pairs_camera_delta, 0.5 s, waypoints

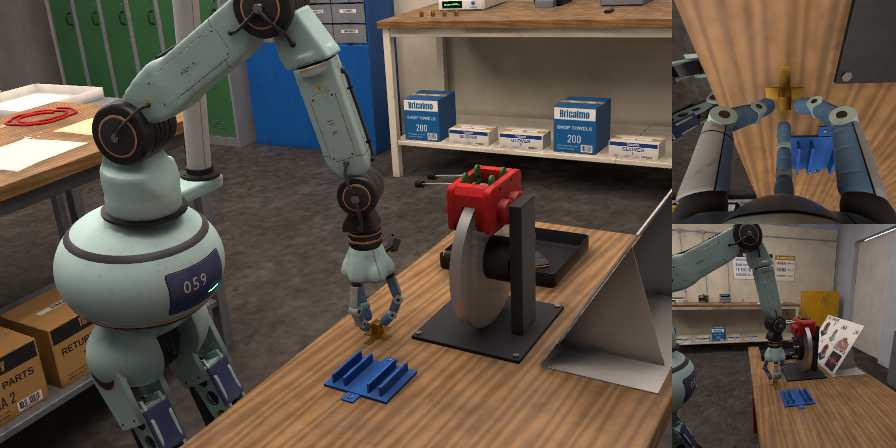R 68 175 1497, 10 93 36, 41 29 -87, 27, tips 0 -21 147, 19 11 147, -18 11 147. Base. Camera 749, -10 -93 -36

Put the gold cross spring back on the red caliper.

position x=+0 y=+12 z=+5 rotation rx=+0.0 ry=+0.0 rz=-0.1 grip=-1 index index_x=+0 index_y=+0 index_z=+0 middle middle_x=+0 middle_y=+0 middle_z=+0 | base forward=+0 left=+0 turn_left=+0.0
